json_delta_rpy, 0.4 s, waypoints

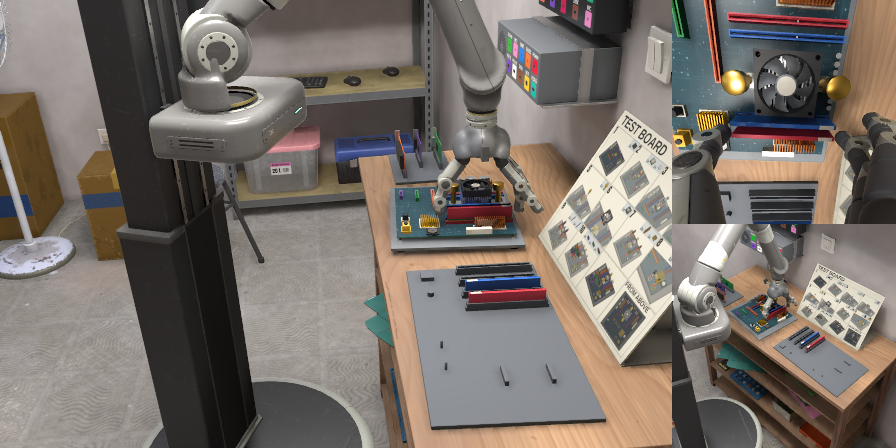R 501 222 70, 1 0 -100, 96 29 1, 138, tips 0 -82 177, 30 104 171, 0 79 179, -30 111 168. Base. Camera 713 -1104 717, -33 83 -46, 94 34 -7

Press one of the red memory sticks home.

{"arm": {"position": {"x": 0.2, "y": 0.5, "z": 16.0}, "rotation": {"roll": -0.1, "pitch": 0.7, "yaw": 0.5}, "grip": 0.93, "thumb": {"thumb_x": 0.0, "thumb_y": -1.5, "thumb_z": -0.8}, "index": {"index_x": 0.0, "index_y": 19.2, "index_z": -12.9}, "middle": {"middle_x": 0.0, "middle_y": 1.5, "middle_z": -0.7}, "ring": {"ring_x": 0.0, "ring_y": 13.0, "ring_z": -10.9}}}
